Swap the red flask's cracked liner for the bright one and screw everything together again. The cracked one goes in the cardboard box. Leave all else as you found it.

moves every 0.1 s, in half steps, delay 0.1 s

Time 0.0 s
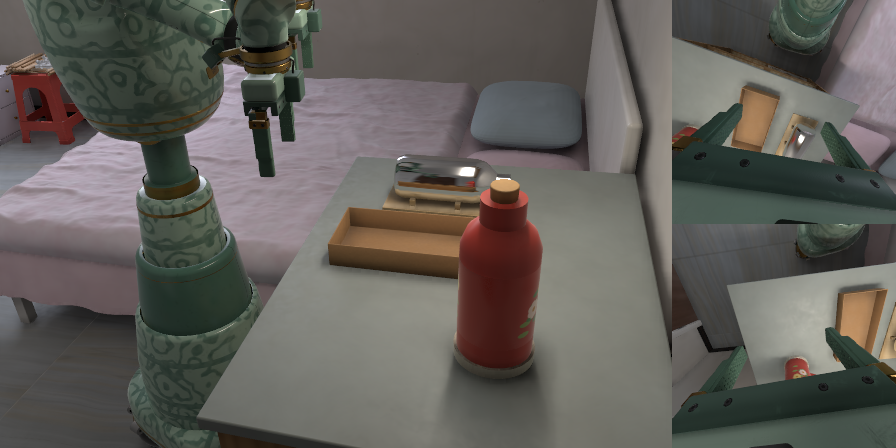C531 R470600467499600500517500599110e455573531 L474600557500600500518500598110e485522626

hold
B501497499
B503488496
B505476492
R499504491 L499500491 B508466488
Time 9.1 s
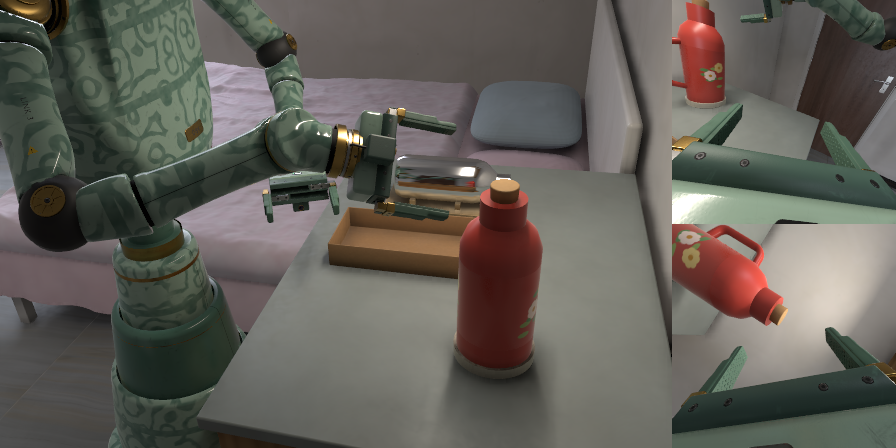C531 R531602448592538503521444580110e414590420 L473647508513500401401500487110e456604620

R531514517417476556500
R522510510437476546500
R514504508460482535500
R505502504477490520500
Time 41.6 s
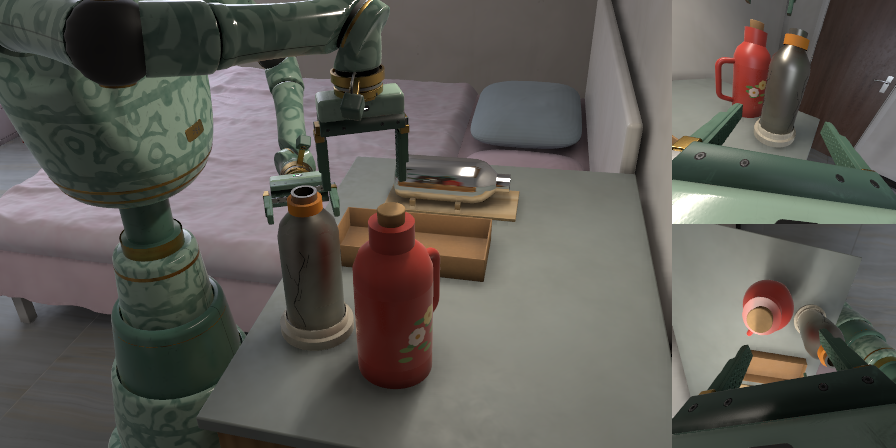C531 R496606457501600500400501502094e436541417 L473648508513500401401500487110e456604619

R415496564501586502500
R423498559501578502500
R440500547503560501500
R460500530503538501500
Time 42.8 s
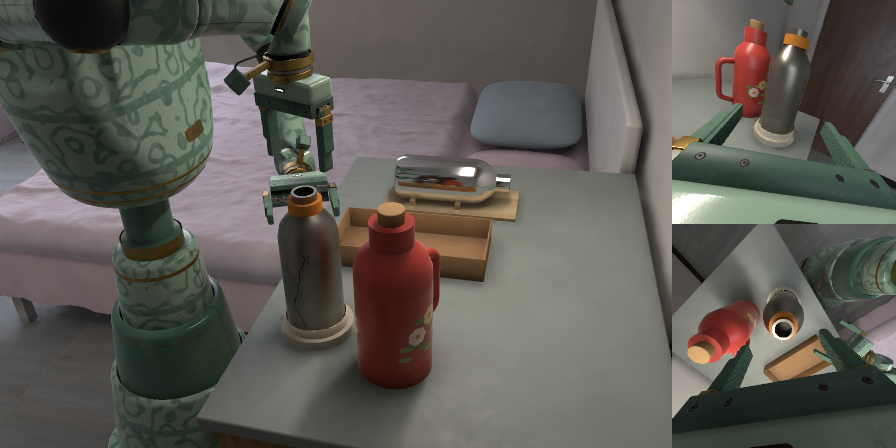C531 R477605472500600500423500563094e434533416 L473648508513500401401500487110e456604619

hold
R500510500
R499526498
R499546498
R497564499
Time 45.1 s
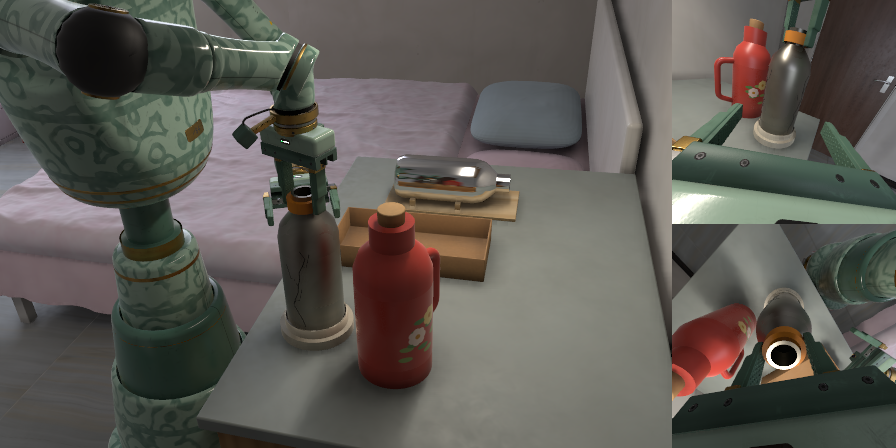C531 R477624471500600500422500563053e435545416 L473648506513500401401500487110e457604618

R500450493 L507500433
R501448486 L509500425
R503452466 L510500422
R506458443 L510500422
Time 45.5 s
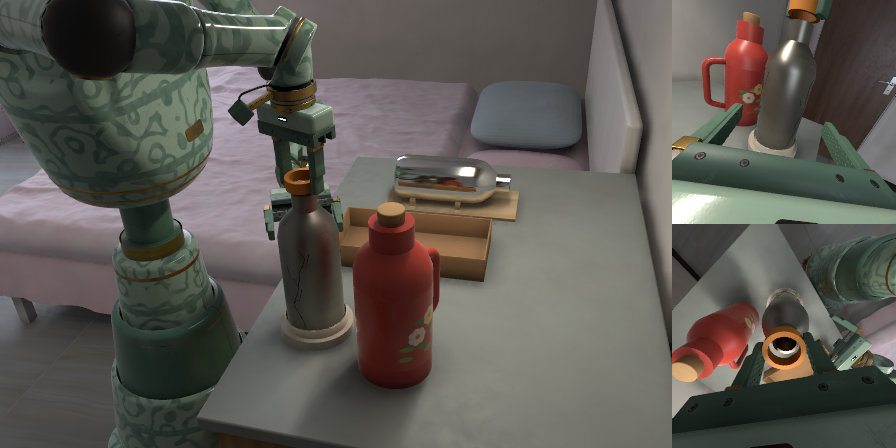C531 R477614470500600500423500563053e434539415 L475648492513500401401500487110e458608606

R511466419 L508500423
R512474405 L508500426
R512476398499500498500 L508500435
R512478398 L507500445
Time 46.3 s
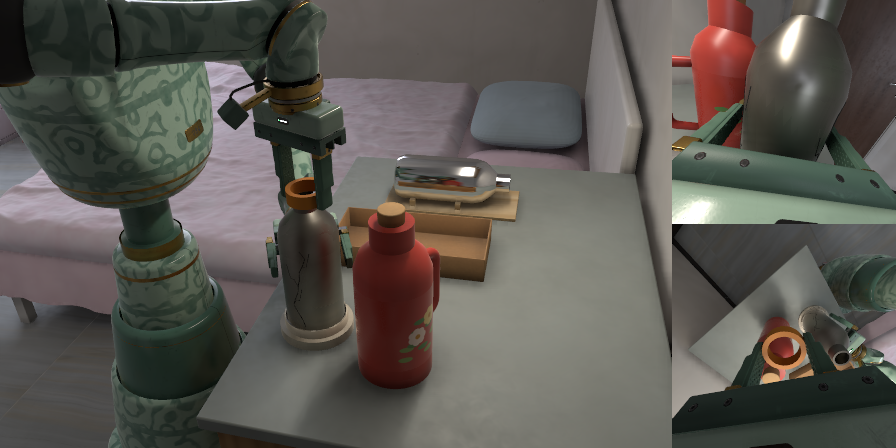C531 R482602432500600501423499564053e415536404 L478648465513500401401500487110e459608579

R503496485 L500500496
hold
hold
L501498502500500500480
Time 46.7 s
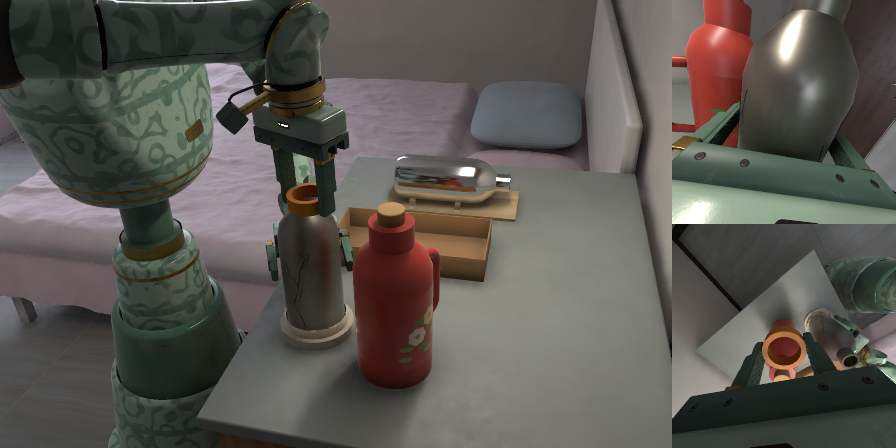C531 R483601429501600501423500564053e415536403 L479649464513500401401500487110e459608578

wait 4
L500500500
L500500500500500500504
hold
hold
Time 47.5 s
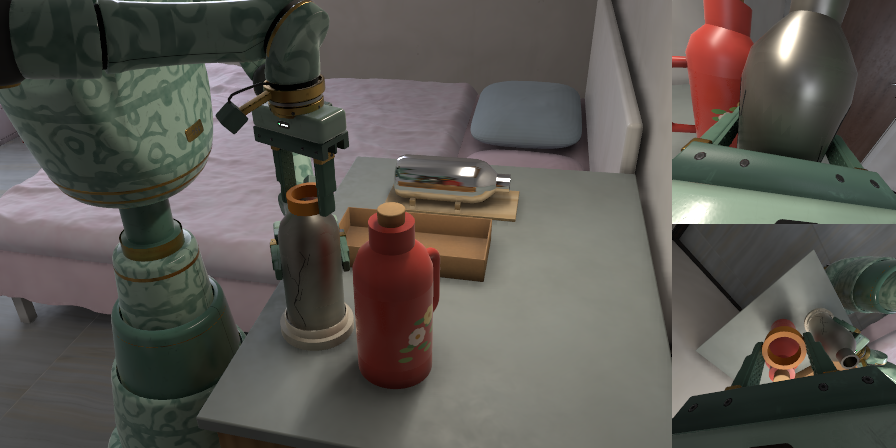C531 R483601429501600501423500564053e415536403 L479649464513500401401500487097e459608578

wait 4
R500498500e499490503
Re503494501
hold
R500500500
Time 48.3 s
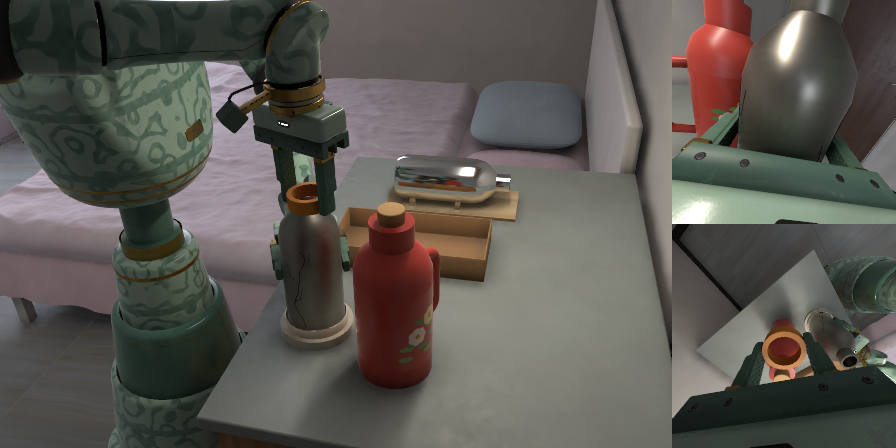C531 R483601429501600501423500564053e415536403 L479649464513500401401500487097e459608578

hold
hold
L500494500
L500484500
L497466499
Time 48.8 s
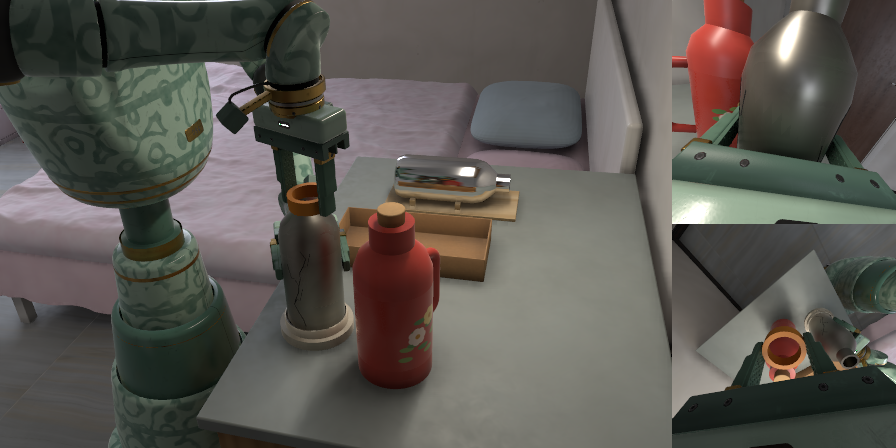C531 R483601429501600501423500564053e415536403 L479648464513501401401500487097e459608579

L498454501500500500500
L505448504505500504500
L511450510512500512500
L523462519523498524500
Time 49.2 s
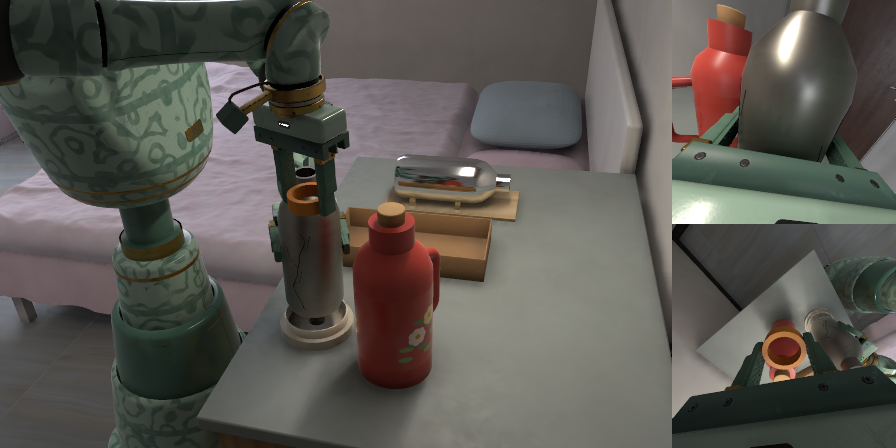C531 R483601429501600501423500564053e415536403 L480638465513506401401496486097e462607586

L531474528534496534500
L536484537542492540500e487510529
L542492545550488545500
L550494550552480546500
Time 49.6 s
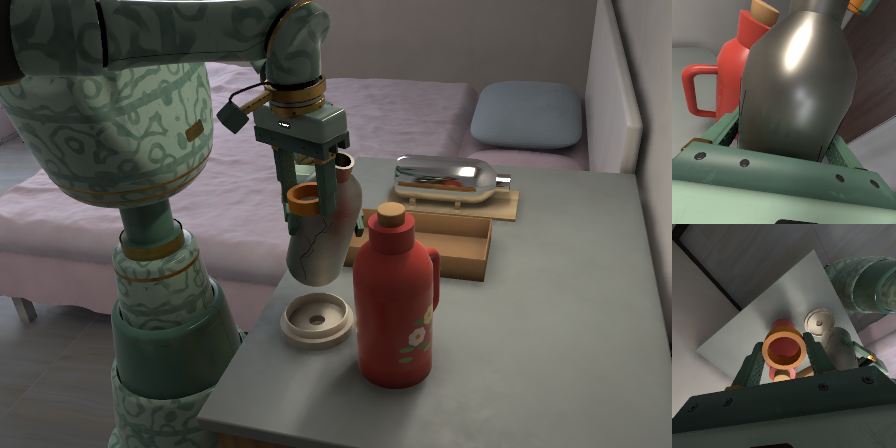C531 R483601429501600501423500564053e415536403 L488635473512540409407473476097e462607593

L551492551554476545500
L551494551555472542500
L551492551556468539500
L548490551555464535500e572422465
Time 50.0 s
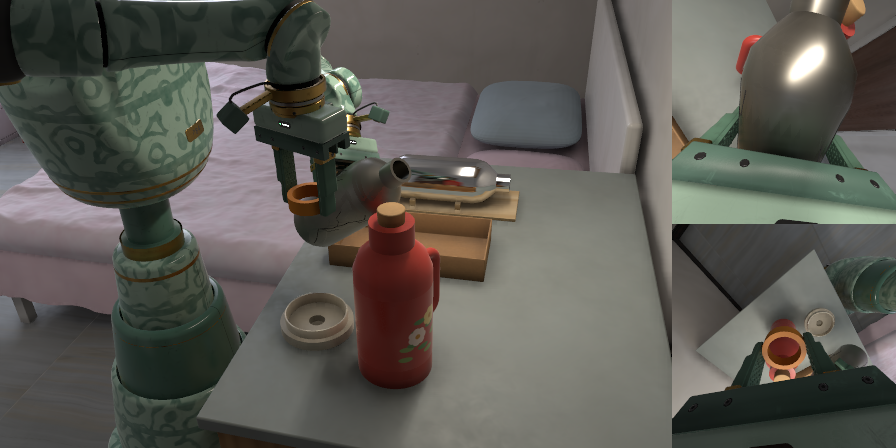C531 R483601429501600501423500564053e415536403 L497634483509572431422461450097e470601591

L547488553558462531500e573406459
L548488555557460527500e566398454
L550484557557458522500e551404445
L546484552554460517500e532420440
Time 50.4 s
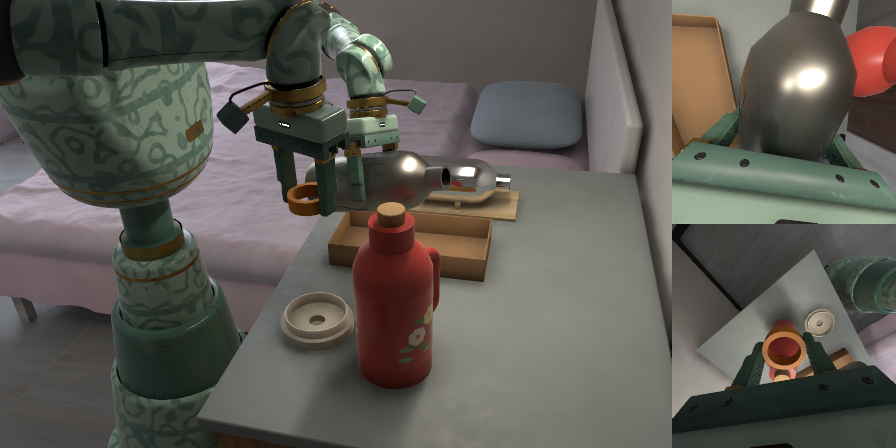C531 R483601429501600501423500564053e415536403 L509632495503596473453478415097e486578580

L540484544547466512500
L528486532534476506500
L517490520522484501500
L509494511
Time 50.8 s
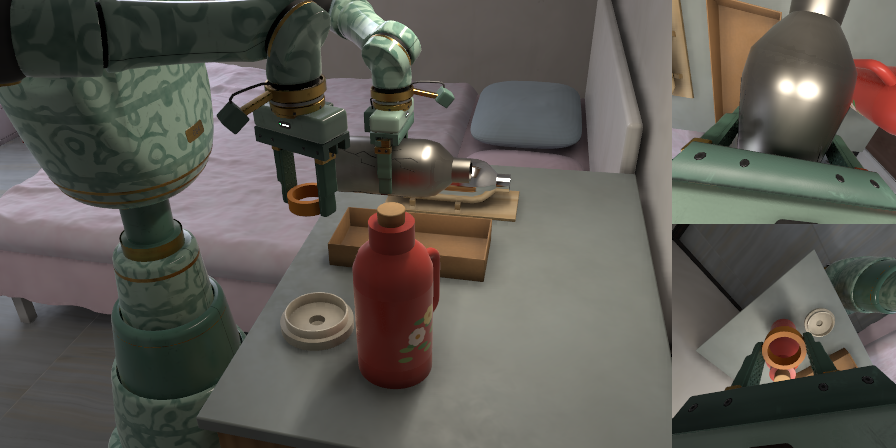C531 R483601429501600501423500564053e415536403 L514630502500600497469497405097e489570572

hold
L501498502
hold
hold
R498508501e502516499 L500508500e503498498
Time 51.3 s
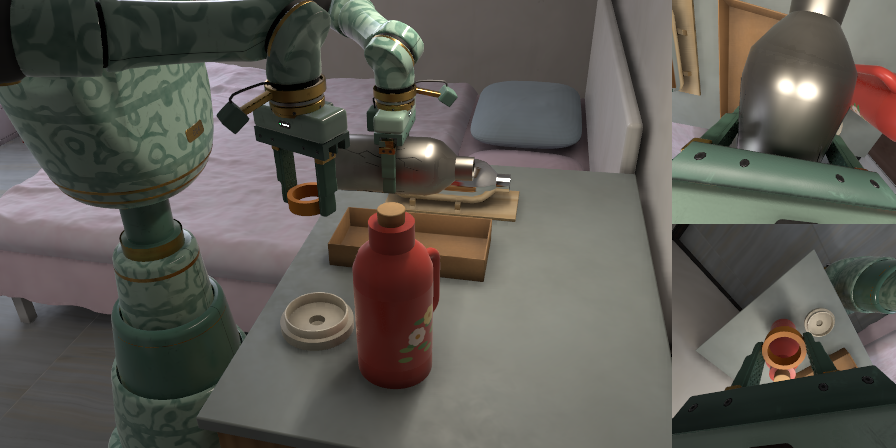C531 R483601429501600501423500564053e415536403 L515629503500600500471500404097e489568570

R498526501e502542496 L500524500e509504499
R500542500501500502500e501562495 L498540501501498502500e512516500
R500552500e501568495 L501548502e512526500
R500548500e501562495 L501546502e512528500
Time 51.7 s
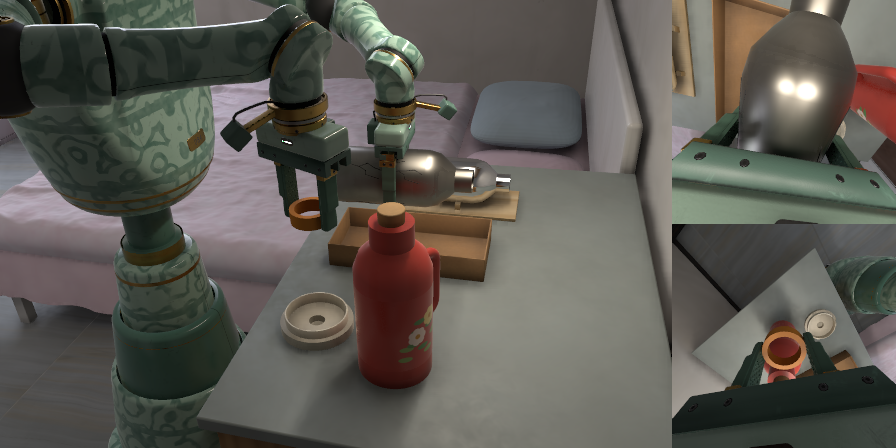C531 R483609429500600501423499564053e415547402 L515638503500600500472500404097e491572570

R498542501e500554496 L498538501e513528502
R498538501e500554496 L498534501e513528502
R498538501e501554495 L498534501e513526502
R498532501e500550496 L500530500e514522504
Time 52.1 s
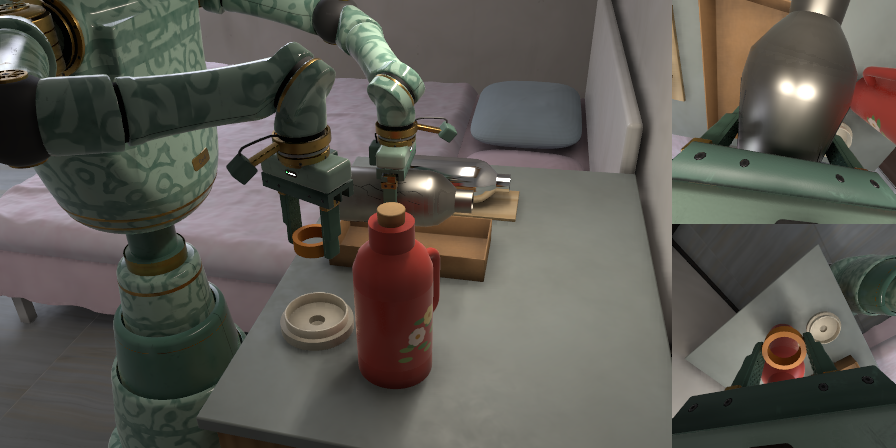C531 R483618429500600501423499563053e415559401 L515647503500600500472500404097e493578571

R498518501e500540496 L500516500e514510504
Re499520498 L498500501e508498502
hold
hold
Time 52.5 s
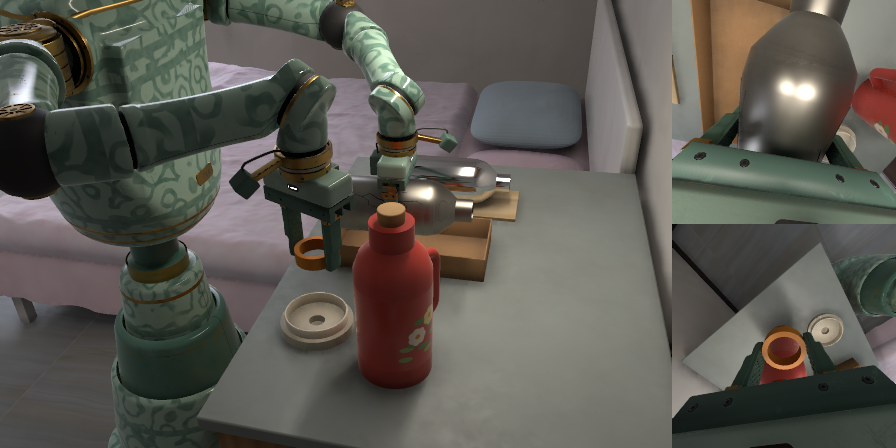C531 R483621429500600501423499564053e415564401 L515649503500600500472500404097e495579571

R498500501
hold
L500498504
L502500515
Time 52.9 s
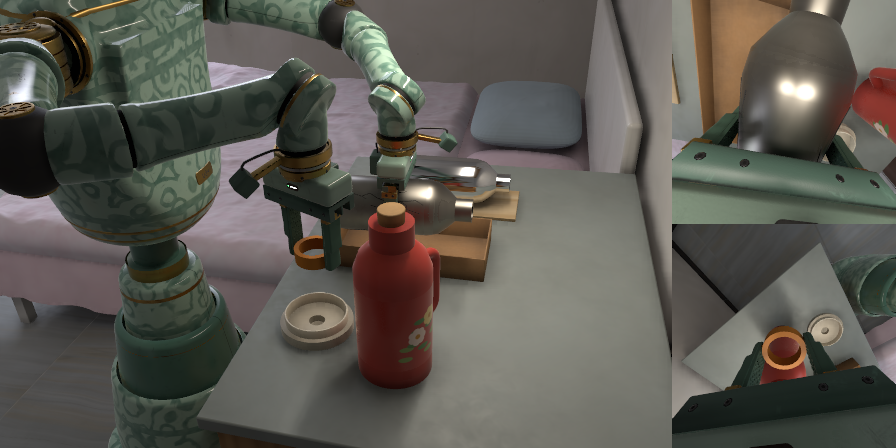C531 R483621429500600501423499564053e416564401 L515649503500600500472500404097e495579571

L506506534
L513512553
L517518569499500498500
L520524581
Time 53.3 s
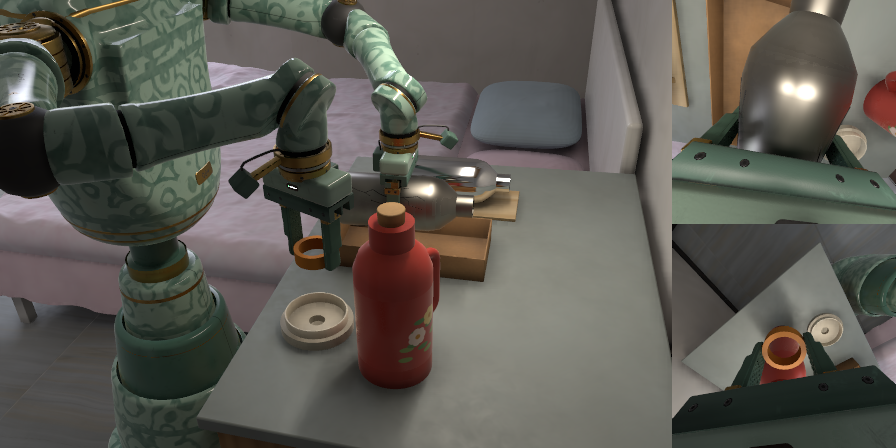C531 R483621429500600501423499564053e416564401 L518652513500600500472500404097e496580581

R498498501499500498500 L516532574
L513540557
L506546534
L502554515
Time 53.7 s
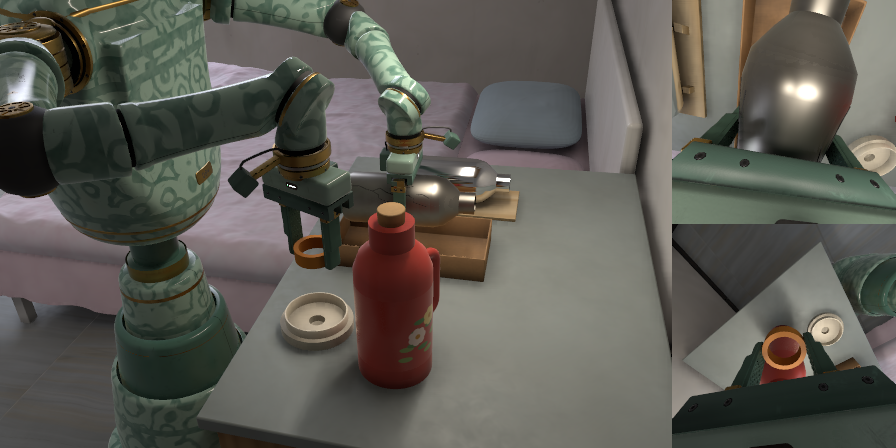C531 R483621429501600501423500564053e415564401 L521661526500600500472500404097e496584591

L500554504
L499550503500502500500
L500540500
L500528500
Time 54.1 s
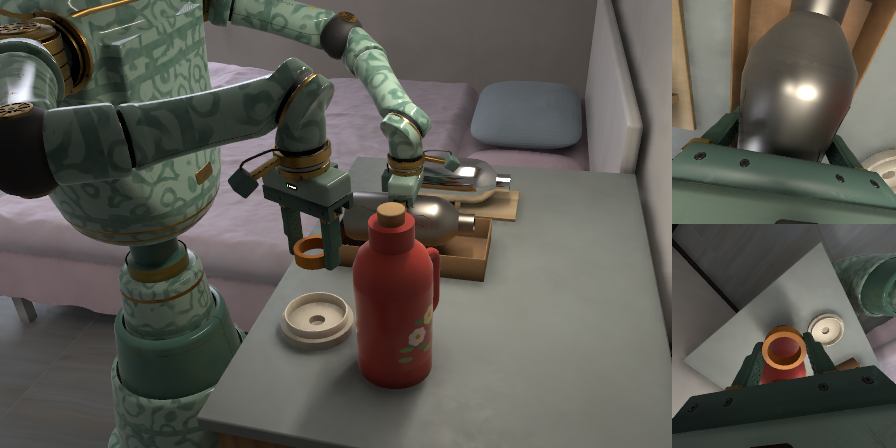C531 R483621429501600501423500564053e415564401 L521672527500600500471500404097e494589589

L497516499
L497506499
L500500500
hold
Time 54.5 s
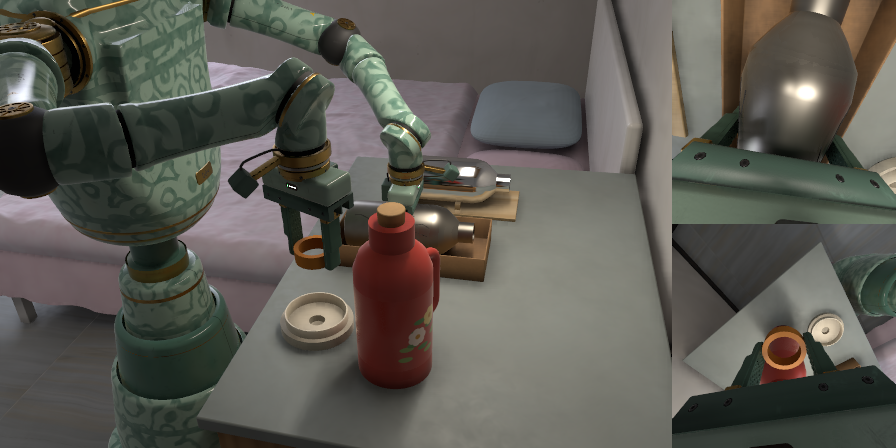C531 R483621429501600501423500564053e415564401 L521675526500600500471500404097e493592587

L498498501
hold
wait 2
L500498500500500500510
L500498500500500500509
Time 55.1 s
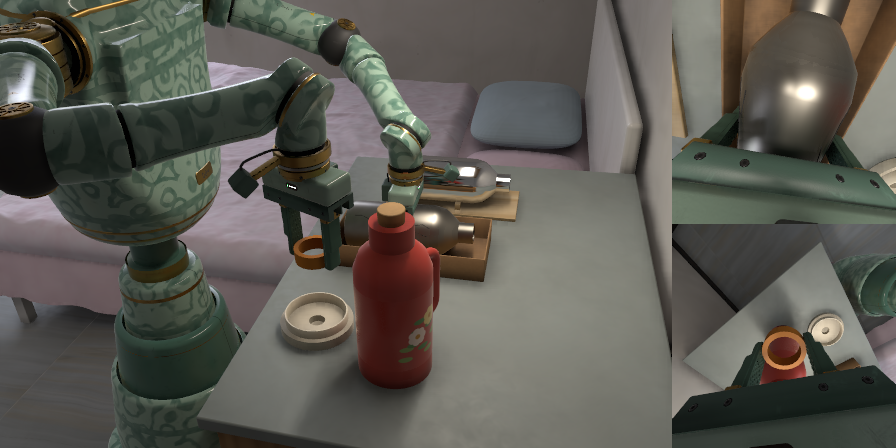C531 R483621429501600501423500564053e415564401 L521676526501600500471500404107e493592587

hold
L498500501
hold
L498494501
L498484501
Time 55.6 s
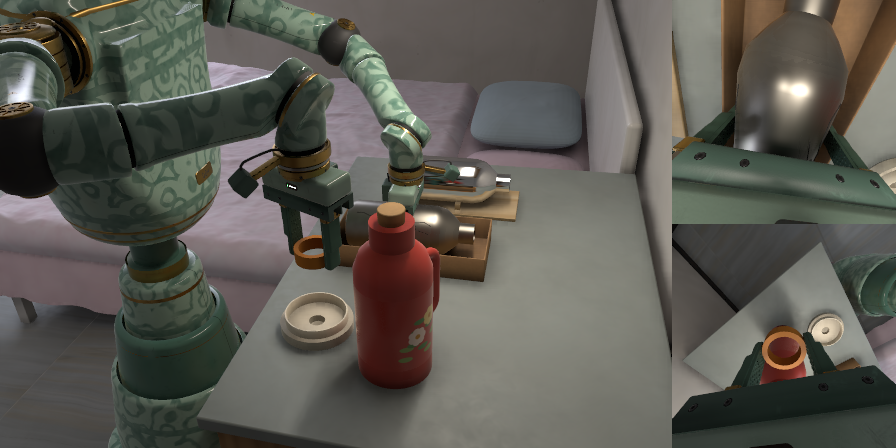C531 R483621429501600501423500564053e415564401 L521675526500600500471500404106e493592588

L498466501
L500450500500500500504
L500430500
L501416502
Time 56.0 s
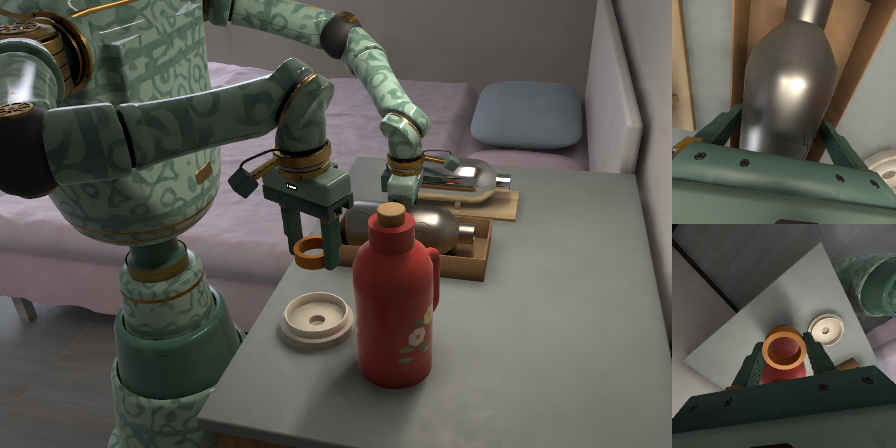C531 R483621429501600501423500564053e415564401 L521667526501600500471500404110e495586591

L506412510
L519422524
L535440544
L548460562
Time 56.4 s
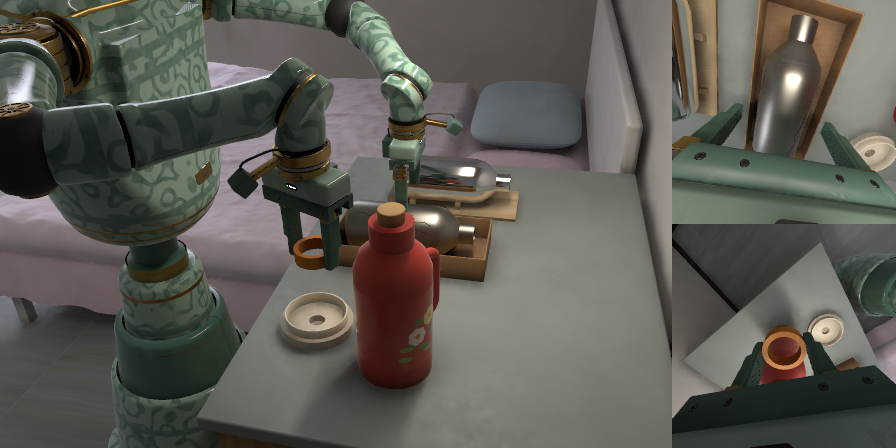C531 R483621429501600501423500564053e415564401 L524650530501600500471500404110e497576597

L560474574
L564480578
L566482582
L566484584
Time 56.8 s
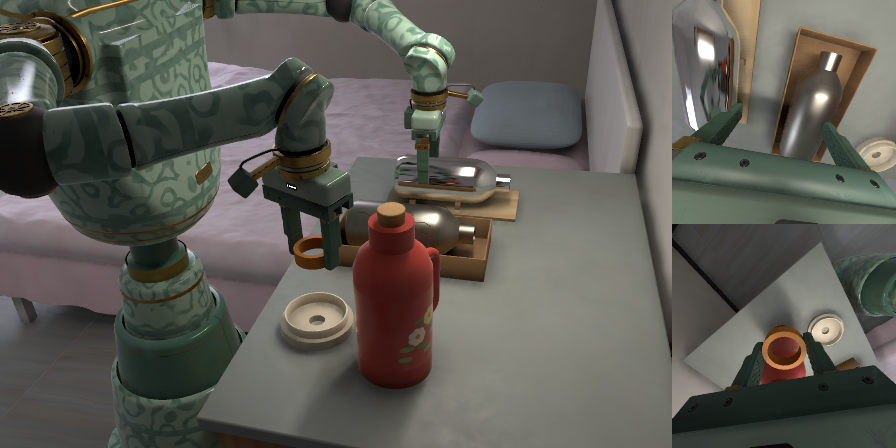C531 R483621429501600501423500564053e415564401 L537644546500600500471500404110e497572605

L566486584
L565484580
L561484573
L551486563
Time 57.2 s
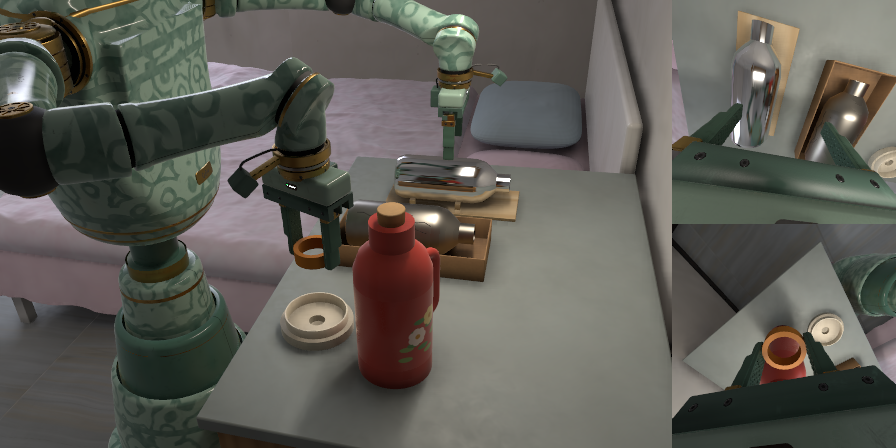C531 R483621429501600501423500564053e415564401 L552641564500600500471500404110e496571608

L535492544
L521494527
L509496511
L502498503
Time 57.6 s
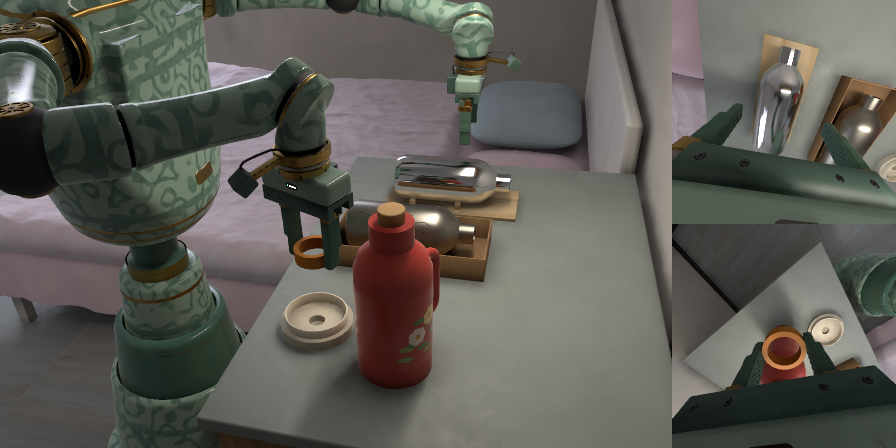C531 R483621429501600501423500564053e415564401 L559640572500600500471500404110e496570607

L500500500500502500500
hold
hold
L489500502
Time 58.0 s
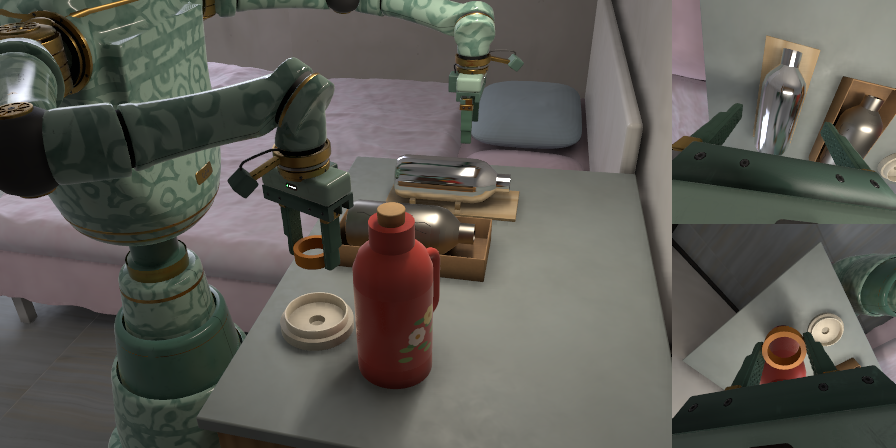C531 R483621429501600501423500564053e415564401 L559640572500600500470500405110e496570607

L480500505
L471506510
L465516511
L468534509
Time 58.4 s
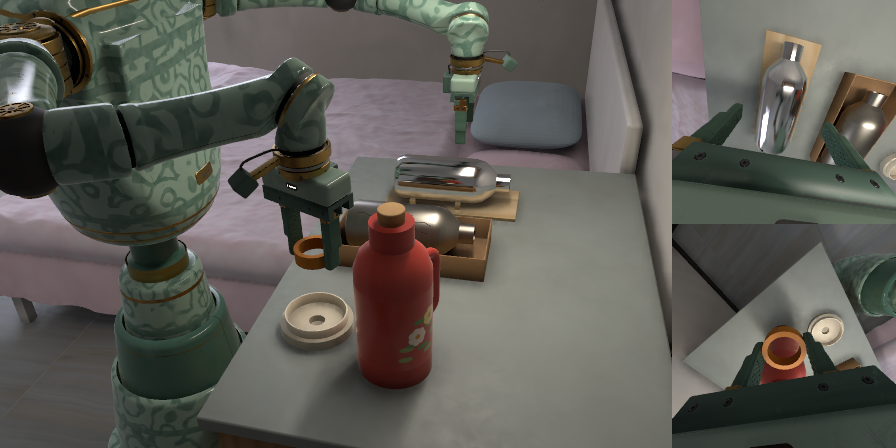C531 R483621429501600501423500564053e415564401 L554641573501600500470500405110e494570614

L476550507
L489564504500502500500
L496574500
L497578499
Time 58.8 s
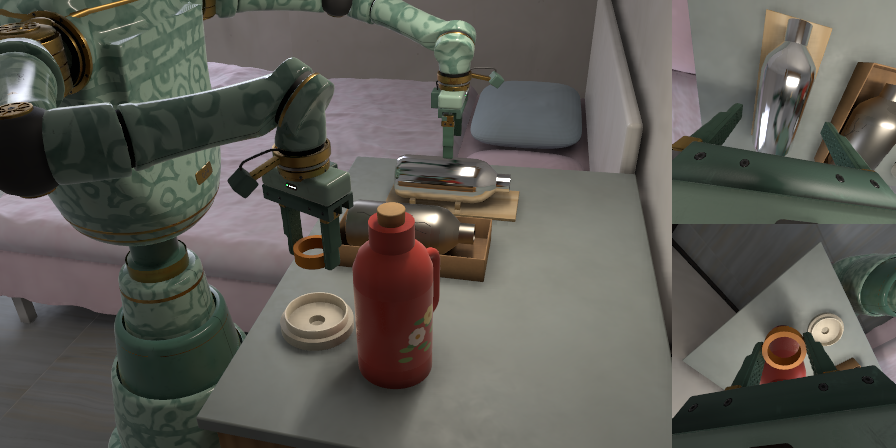C531 R483621429501600501423500564053e415564401 L550653575500600500469500405110e493577614

L498574501
L500566500
L500556500
L500542500
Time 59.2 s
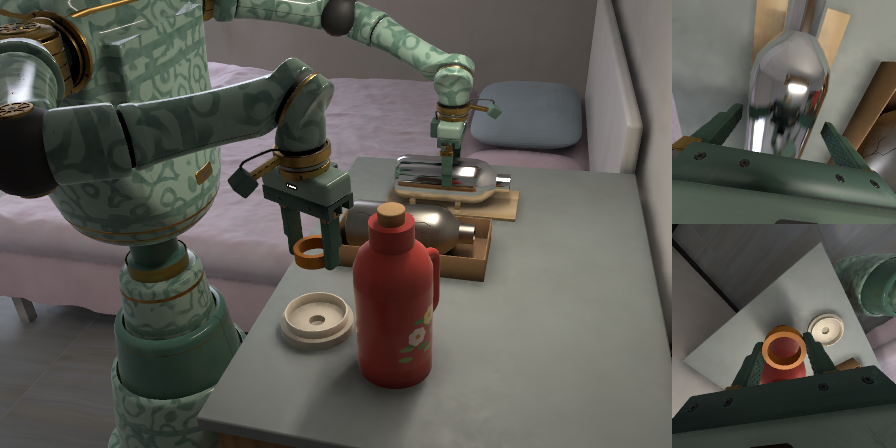C531 R483621429501600501423500564053e415564401 L550668575500600500470500405110e493586609

L498530501
L500520500
L500510500
L500504500
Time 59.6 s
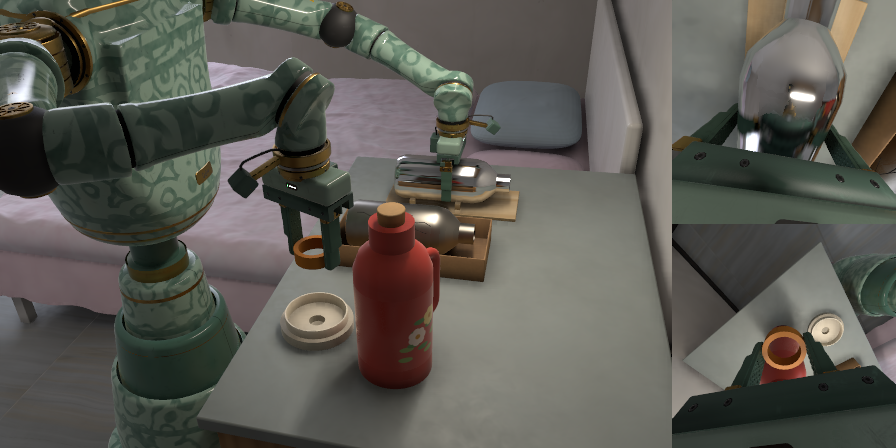C531 R483621429501600501423500564053e415564401 L550675574500600500470500405110e492589606

hold
hold
L500498500500500500480
hold
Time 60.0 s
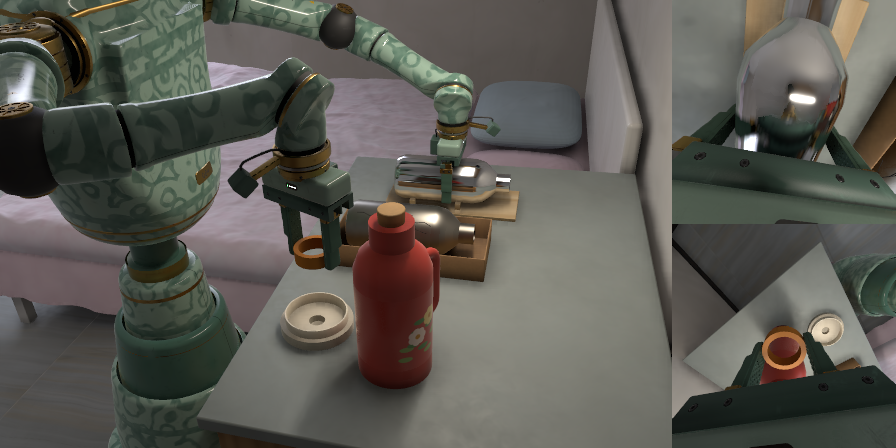C531 R483621429501600501423500564053e415564401 L550675574500600500470500405110e492589606

hold
hold
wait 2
L498498501500500500504
L498496501
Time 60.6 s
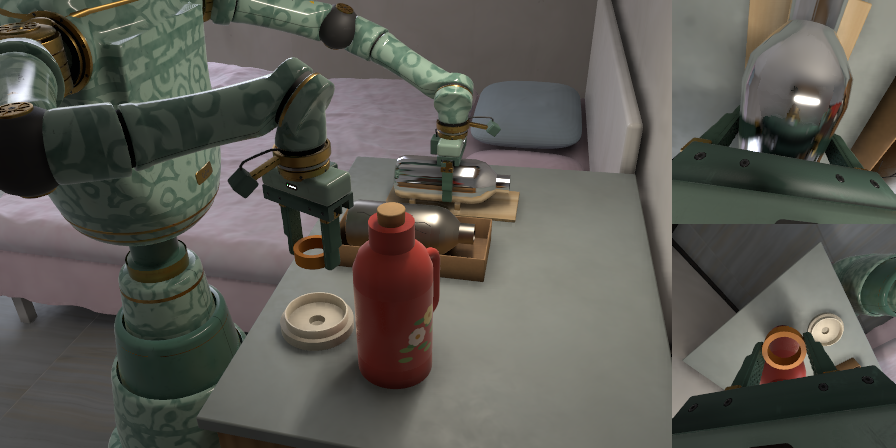C531 R483621429501600501423500564053e415564401 L550675575500600500470500405098e492589606

L498486501
L500470500
L500450500
L497438499
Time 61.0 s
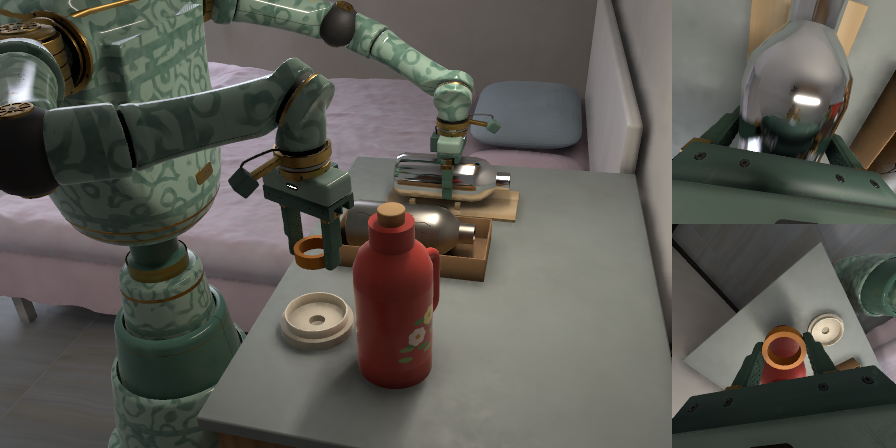C531 R483621429501600501423500564053e415564401 L550671575501600500470500405098e493586609

L498446501
L498460501
L498478501
hold
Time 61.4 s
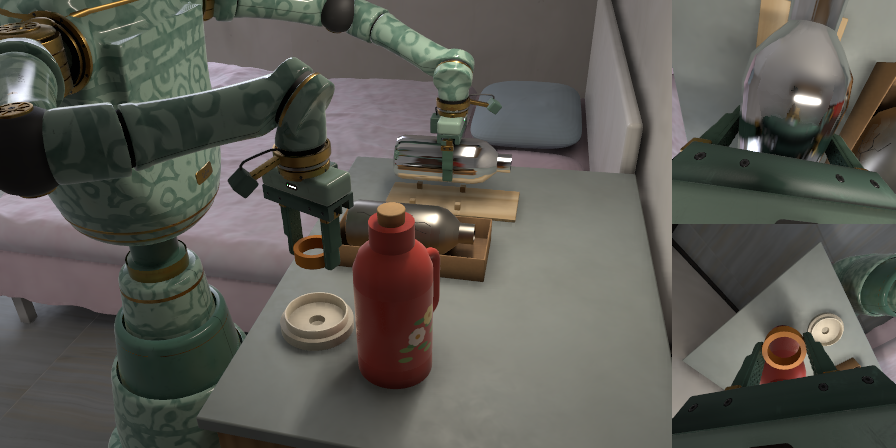C531 R483621429501600501423500564053e415564401 L550661575501600500470500405098e493581612

hold
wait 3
L497496499
hold
hold
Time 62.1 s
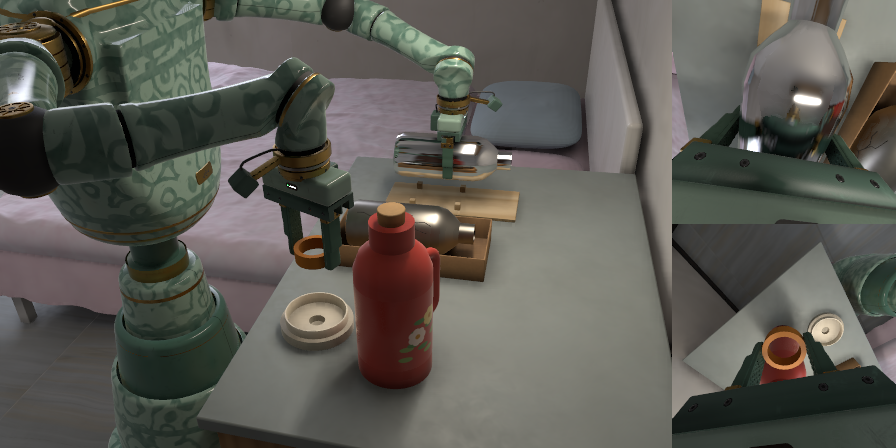C531 R483621429501600501423500564053e415564401 L550661575500600500470500405098e493581612

hold
R498494501 L498492501
R497482499e498488501 L498478501e497484502
R497464499e498476504 L498460501e495468499
R497450502e499466505 L498446501e494454497
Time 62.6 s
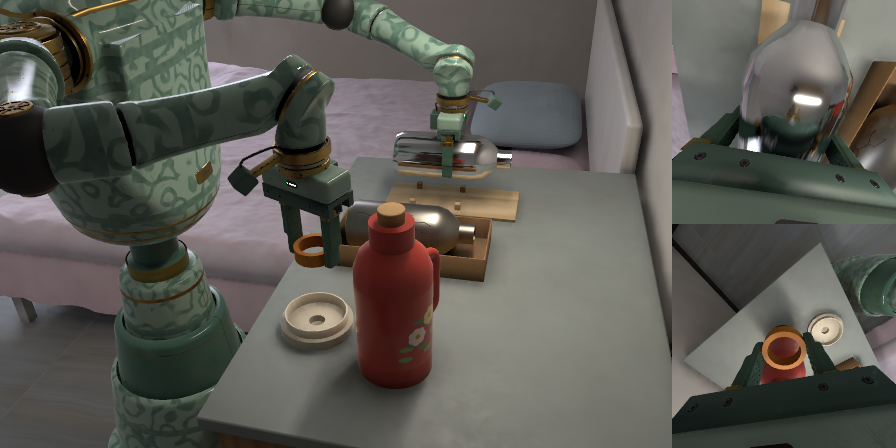C531 R483618429501600501423500564053e415562401 L550658575500600500470500405098e493577613

R497450502e499462505 L497448499e495452496
R498456501e499464505 L499454498e495458496
R500464500e499468505 L499464498500500500500e494464494
R500464500e499466505 L500462500e496462493
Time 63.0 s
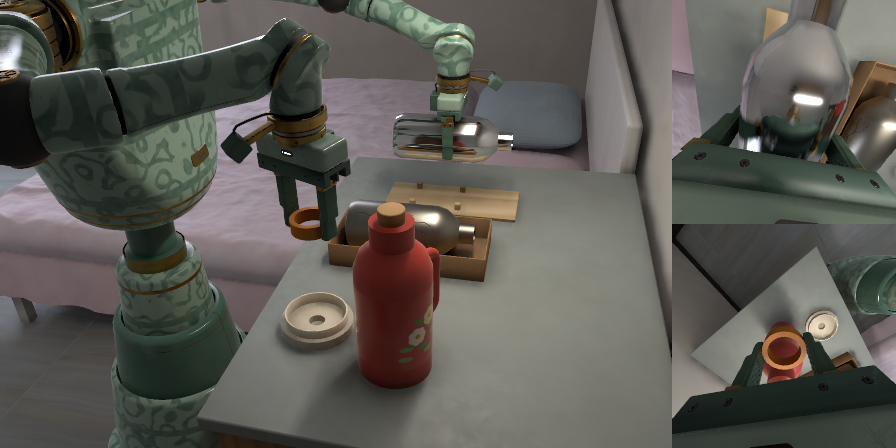C531 R483608429501600501423500564053e415554402 L550648575501600500470500405098e492568611

R498462501e500464504 L498460501e496460493
R497468499e500468504 L498464501e497464490
R499482498e499478503 Le496474489
hold
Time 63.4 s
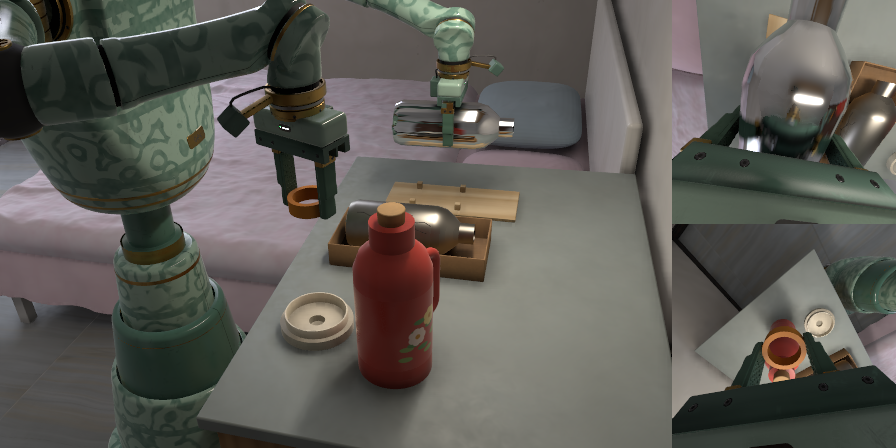C531 R483601429501600501423500564053e414547403 L550641575501600500470500405098e491561609

hold
hold
R498496501
hold
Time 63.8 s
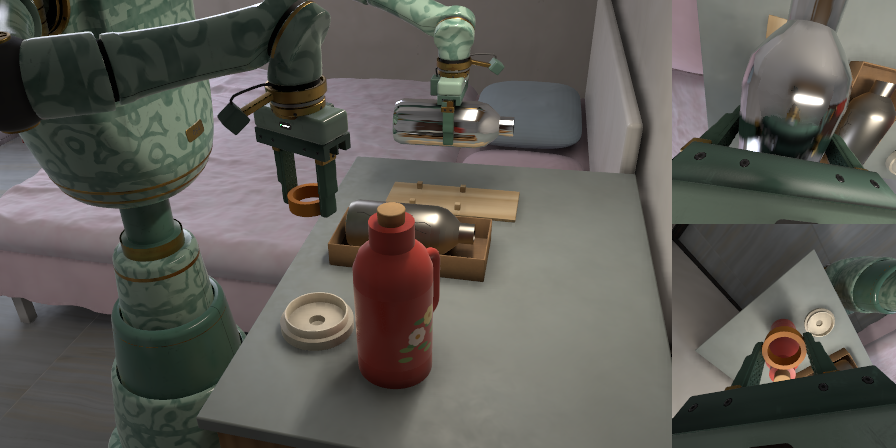C531 R483601429501600501423500564053e414547403 L550642575501600500470500405098e491561609

L494490494498502501500
L490484487495504499500
L481474472487510498500
L470462453479516496500
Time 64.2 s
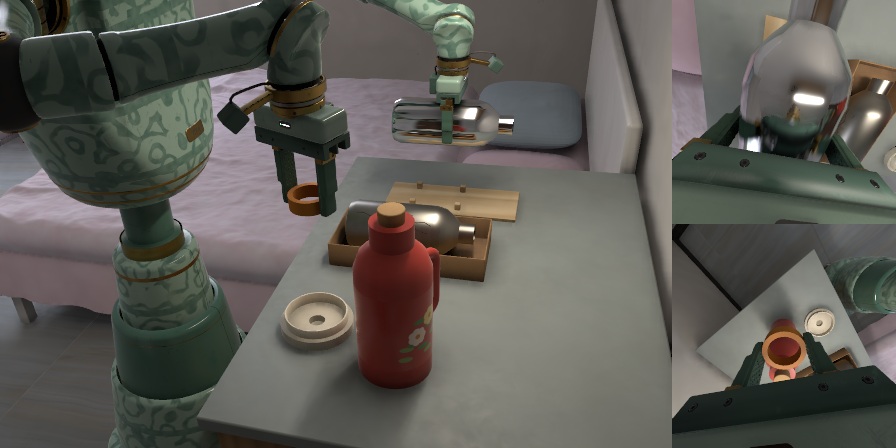C531 R483601429501600501423500564053e414547403 L549640573501600498468498405098e491560611

L457456435472520496500
L449458421466524494500
L444468412464524491500
L440480405463524489500
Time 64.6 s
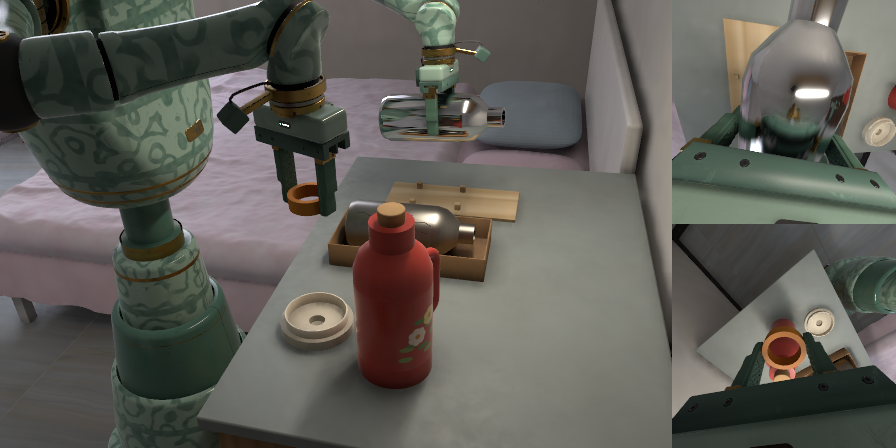C531 R483601429501600501423500564053e414547403 L540632558504597475452480414098e487560621

L438488406464526486500
L437492405466526485500
L437494405465524484500
L436494403464522482500
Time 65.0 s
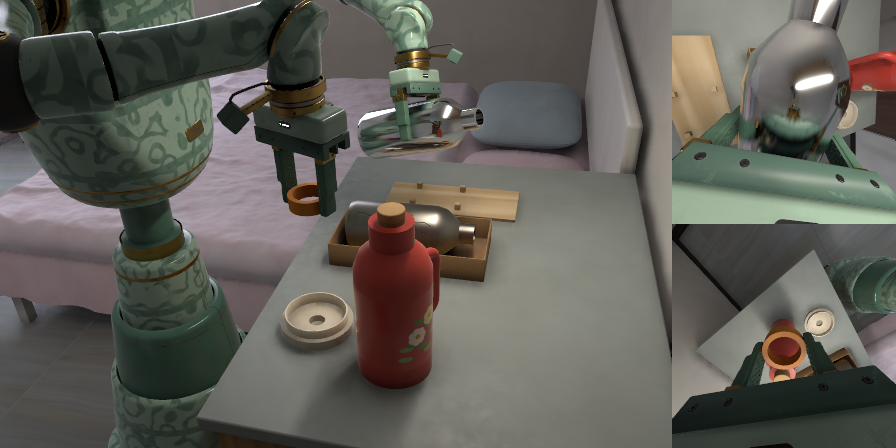C531 R483601429501600501423500564053e414547403 L527629537507587451435467432098e484566624

L436492403466520481500
L437490405465520479500
L435492406465520476500
L435492406465518476500
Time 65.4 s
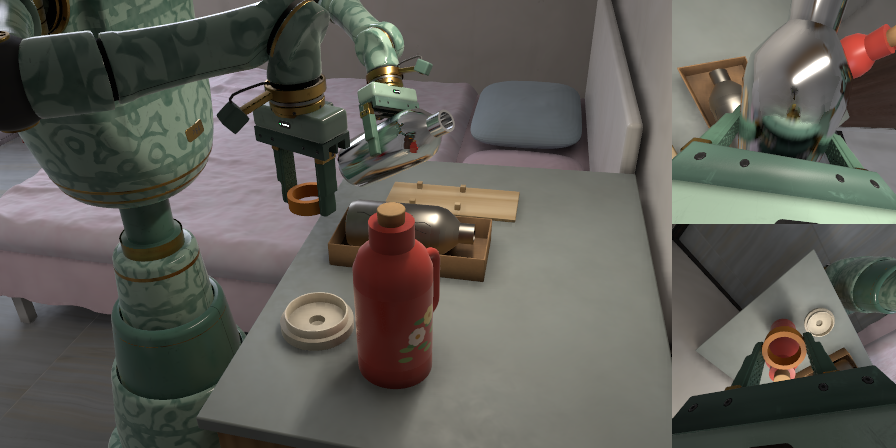C531 R483601429501600501423500564053e414547403 L514628517510570429420463452098e481576621

L434492404465518476500
L434490404466516474500
L434490407467514471500
L435490408465512472500
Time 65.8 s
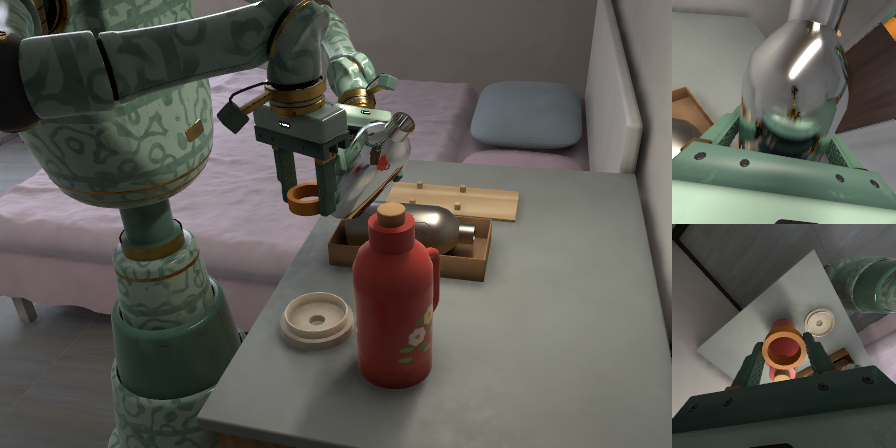C531 R483601429501600501423500564053e414547403 L501627497512548413409470471098e476590613

L435496408465510472500
L437502412467508471500
L440514417467506471500
L444530424469504472500
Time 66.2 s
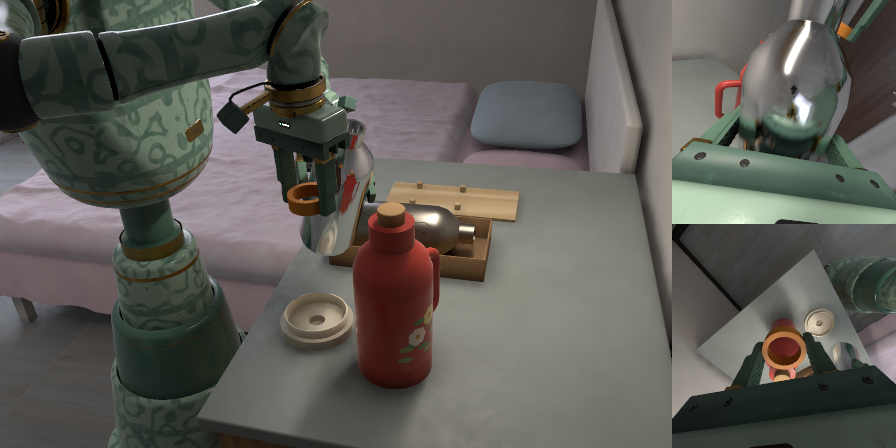C531 R483601429501600501423500564053e414547403 L488626477513521403402485484098e465604599

L453540440474502476500
L464544454480502482500e477516437
L477542472488502488500e491506452
L488538488494500494500e492502467
